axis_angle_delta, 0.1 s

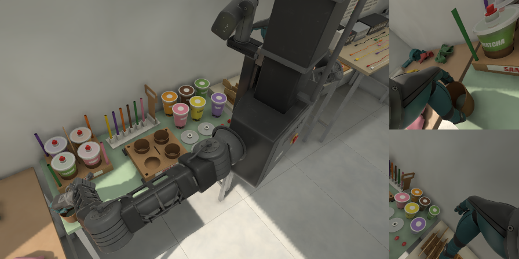R 327 -446 475, 0 0 -100, 100 0 0, 96, tips 15 -12 123, 21 106 124, 4 106 125, -13 107 122. L 478 577 61, -1 0 -100, -76 -65 0, 70, tips 15 -5 125, 24 -90 126, 6 -90 125, -10 -41 59. Base. Camera -206 661 1151, 41 -53 -74, -75 -66 6

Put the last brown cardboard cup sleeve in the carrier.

right position: 0.0 0.0 0.0
left position: -0.3 -2.1 1.8; rotation: -0.64 -0.71 -0.29 0.1; gripper: 5.5; thumb: 0.0 -1.5 -0.1; index: -0.1 0.7 0.0; middle: 0.0 0.9 -0.1; ring: 0.0 -0.1 -0.2
base: 0.0 0.0 0.0
